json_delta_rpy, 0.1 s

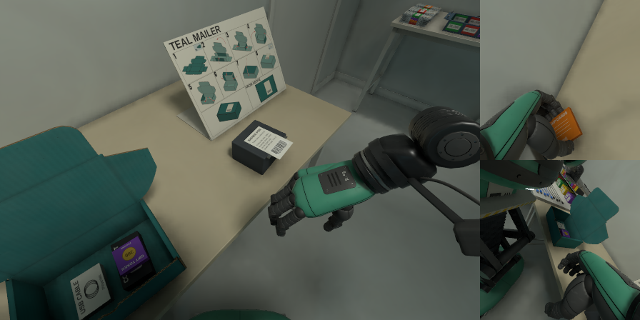R 289 -111 927, -1 2 -100, -5 100 2, 67, tips 15 5 125, 21 88 125, 4 88 125, -13 88 122, -27 86 110. L 398 755 796, 2 8 -100, -98 -19 -3, 53, tips 15 -9 125, 21 -77 125, 4 -78 125, -12 -73 121, -28 -74 109. Base. Head 0 42. Camera 142 0 1278, 64 0 -77, 0 -100 0

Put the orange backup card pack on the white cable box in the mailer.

{"left": {"position": {"x": -1.1, "y": -0.4, "z": 8.0}, "grip": 0.40}}
